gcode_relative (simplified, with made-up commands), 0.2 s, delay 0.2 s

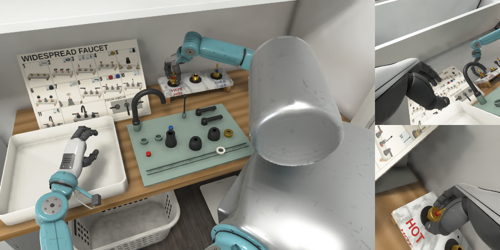R 661 -372 90, -1 -1 -100, 95 -30 -1, 41, tips 15 19 124, 21 74 125, 4 75 126. L 588 109 148, 35 -78 -52, -37 39 -84, 40, tips 15 -19 124, 21 -75 125, 4 -74 125. Base. Camera 81 375 709, 40 -60 -69, -82 -57 2

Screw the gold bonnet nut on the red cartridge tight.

T1 G91 G1 X-0.6 Y-0.3 Z-0.2 A0.0 B-0.3 C20.7 S40.9
T2 G91 G1 X0.0 Y0.0 Z0.0 A0.0 B0.0 C0.0 S40.4
